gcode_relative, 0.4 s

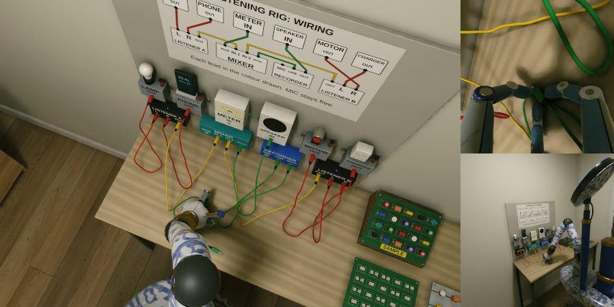R 476 101 9, 57 -1 -82, -82 4 -57, 26, tips 0 -21 133, 18 11 133, -18 11 133. Base. Camera 199 -93 1282, 35 13 -93, 38 -92 1

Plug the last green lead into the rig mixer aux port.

G91 G1 X1.7 Y-3.3 Z-0.4 A-0.1 B0.0 C11.2 S25.9
